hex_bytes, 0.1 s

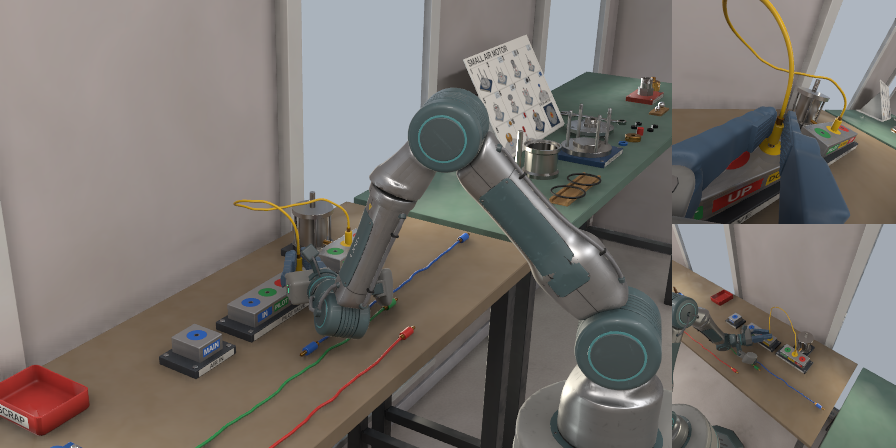R -65 734 1573, -30 1 95, 95 -1 30, 11. Camera 1664, 0 39 92, 100 0 0

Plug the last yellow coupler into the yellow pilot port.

7BD7FF8188007F17FCED5
